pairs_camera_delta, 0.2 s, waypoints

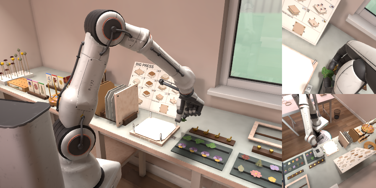R 212 135 1131, -13 92 36, 61 -21 76, 14, tips 24 40 154, 25 90 157, 9 62 99, -14 58 88, -30 56 80. Base. Camera 664, -2 -92 -39

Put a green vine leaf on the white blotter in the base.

position x=-14 y=-3 z=+14 rotation rx=+2.2 ry=-9.8 rz=-5.2 grip=-2 thumb thumb_x=+0 thumb_y=+2 thumb_z=+0 index index_x=+0 index_y=-2 index_z=-1 middle middle_x=+0 middle_y=+0 middle_z=+0 ring ring_x=+0 ring_y=-1 ring_z=+0 little little_x=+1 little_y=+0 little_z=+0 | base forward=+0 left=+0 turn_left=+0.0
